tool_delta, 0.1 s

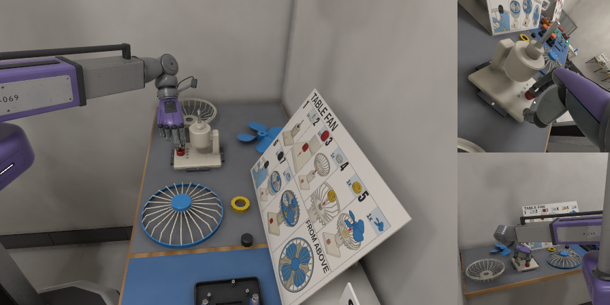R -151 551 770, 0 100 -1, 23 -1 -97, 36, tips 15 22 121, 24 73 123, 6 72 122, -8 32 78, -18 32 71. Camera 596, 1 61 79, 100 -1 0

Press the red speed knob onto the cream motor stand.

R500500501500500500501t499500500i500500500m501501501r500500500l500500500
